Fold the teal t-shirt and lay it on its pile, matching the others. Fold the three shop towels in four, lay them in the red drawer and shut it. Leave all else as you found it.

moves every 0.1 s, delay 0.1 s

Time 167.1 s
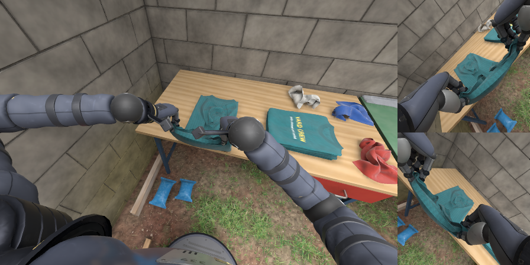C551 R522607332500599510502490599002t516536626i522553626m502552627r488548622l472549609e581609273 L476607345505599509449510415000t516459624i525446626m503447626r488453622l473452609e382553299 E515550

R508480527498500500500e515463522 L508480527498500501500
R509481528497500500500e512466518 L508482527498500501500
R509483528497500500500e505473515 L509483528498500501500
R509486529498500500500e505474513 L509485529498500502500
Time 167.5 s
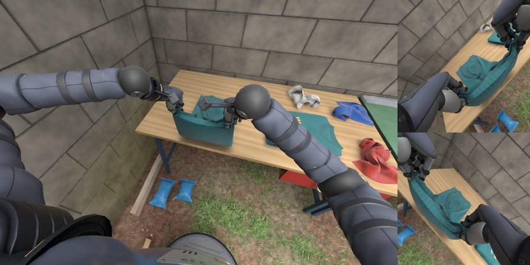C551 R526598344501600506502494600002t516536626i522553626m502552627r488547622l472549609e588593284 L479599357504600505448506415000t516459624i525446626m503447626r488453622l473452609e388549306 E515550

R509487529498500501500e504475511 L509487529
R509487529e500480509 L509488529499500501500
R509489530499500500500e499477510 L509489530499500501500
R509490531499500500500e500475510 L509490531499500501500
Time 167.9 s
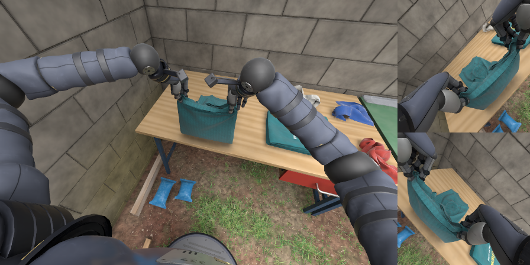C551 R529593357500600503502497600002t516536626i522553626m502552627r488547622l472549609e588583289 L483593370501600503448503415000t516459624i525446626m503447626r488453622l473452609e395545312 E515550

R510491531499500500500e496479509 L509491531
R509493529499500500500 L509493529499500500500
R508495525499500500500 L508495525499500501500
R506496518 L505497518
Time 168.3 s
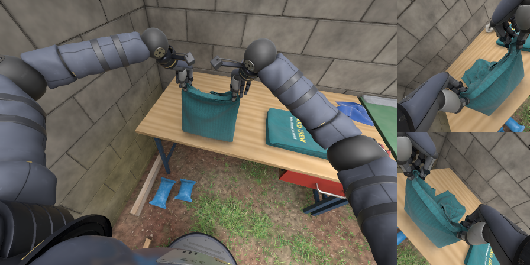C551 R533590370500600500502500600002t516536626i522553626m502552627r488547622l472549609e587574293 L487590383501600500448501415000t516459624i525446626m503447626r488453622l473452609e405544319 E515550

R504497512 L504497513
R501499506500500500500 L502498506
L500499501500500500500
hold
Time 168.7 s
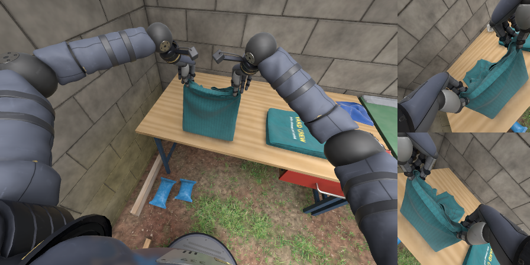C551 R535589375500600500502500600002t516536626i522553626m502552627r488547622l472549609e584571294 L489589388500600500448500415000t516459624i525446626m503447626r488453622l473452609e410543321 E515550

hold
hold
R501500500
hold
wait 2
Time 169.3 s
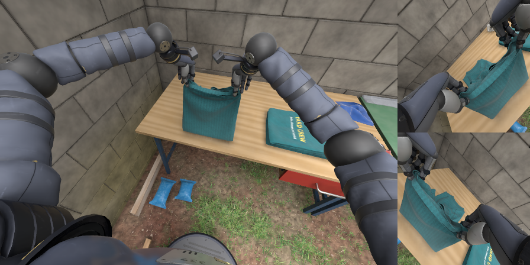C551 R535589375500600500502500600002t516536626i522553626m502552627r488547622l472549609e584571294 L488589388500600500448500414000t516459624i525446626m503447626r488453622l473452609e410544321 E515550

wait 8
R500499499
R500499498 L500500499 B501500500
R500500498 L500500498 B502500500
R499500497 L499500497 B503500500
R499500496 L499500496 B504500500
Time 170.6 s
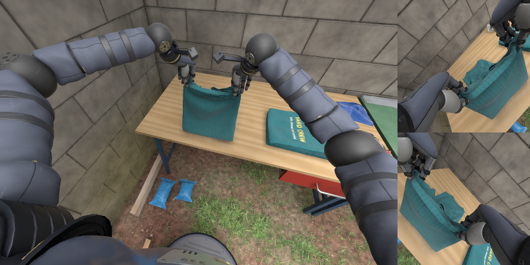C551 R535589374500600500502500600002t516536626i522553626m502552627r488547622l472549609e584572294 L488589388500600500448500415000t516459624i525446626m503447626r488453622l473452609e409544321 E515550

R499500495 L499499495 B506500500
R498500494 L498499494 B507500501
R497500493 L497500493 B507500501
R498500492 L497500492e494496496 B508500501
